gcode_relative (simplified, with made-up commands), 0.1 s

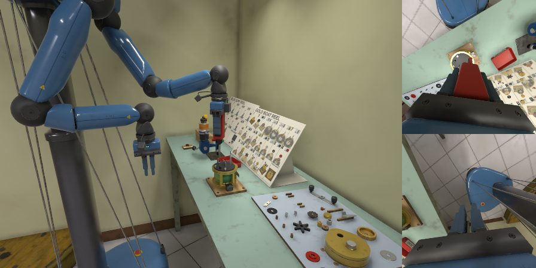R 187 -189 131, 0 0 -100, -100 4 0, 14. L 488 -129 248, 0 0 -100, 60 80 0, 46. Base. Camera 166 -1036 527, 25 92 -30, 96 -27 -3

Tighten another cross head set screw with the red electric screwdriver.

T2 G91 G1 X-0.7 Y-0.5 Z4.5 A0.0 B0.0 C0.0 S36.3
